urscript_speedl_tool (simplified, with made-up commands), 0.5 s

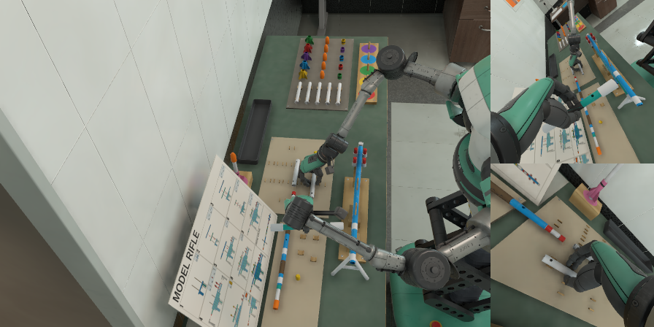R 88 1404 1154, 10 100 -1, -98 10 19, 19, tips 15 29 125, 24 63 126, 6 64 125, -10 40 66, -21 39 60. L 39 1112 764, 0 100 -1, -8 -1 -100, 11, tips 15 -31 124, 23 -58 125, 6 -57 126, -9 -40 61, -20 -38 57. Base. Camera 2188, -9 74 67, 99 12 0

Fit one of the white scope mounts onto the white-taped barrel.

right: speedl(in_tool([0.000, 0.001, 0.002, 0.00, 0.00, 0.00]), a=5)
right: rq_move(255)
right: set_thumb([0.000, 0.014, -0.003])
right: set_index([-0.002, -0.009, -0.001])
right: set_middle([0.000, -0.008, 0.000])
right: set_ring([0.000, 0.000, 0.000])
right: set_little([0.000, 0.000, 0.000])
left: speedl(in_tool([0.000, 0.000, 0.000, 0.00, 0.00, 0.00]), a=5)
left: rq_move(255)
left: set_thumb([0.000, 0.000, 0.000])
left: set_index([0.000, 0.000, 0.000])
left: set_middle([0.000, 0.000, 0.000])
left: set_ring([0.000, 0.000, 0.000])
left: set_little([0.000, 0.000, 0.000])
set_base([0.000, 0.000, 0.000])
